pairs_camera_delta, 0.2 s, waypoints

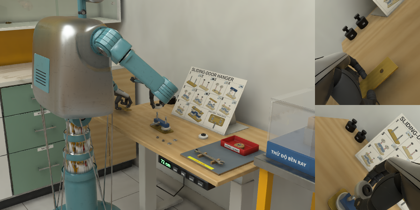R -2 1 2062, 0 95 31, 69 -22 69, 41, tips 16 22 124, 21 78 126, 4 79 125. L -200 28 2310, 0 95 30, -81 18 -56, 17, tips 17 -25 107, 17 -68 108, 6 -45 63. Base. Camera 749, 0 -95 -31

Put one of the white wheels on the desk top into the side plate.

R: position x=-2 y=+16 z=+4 rotation rx=+0.0 ry=-0.4 rz=-0.1 grip=-14 thumb thumb_x=+1 thumb_y=+14 thumb_z=-3 index index_x=-1 index_y=-11 index_z=-1 middle middle_x=+0 middle_y=-3 middle_z=-1 | L: position x=+0 y=-1 z=-1 grip=-14 thumb thumb_x=+0 thumb_y=-5 thumb_z=-2 index index_x=+1 index_y=+8 index_z=-4 middle middle_x=+0 middle_y=+0 middle_z=+1 | base forward=+0 left=-1 turn_left=+0.0
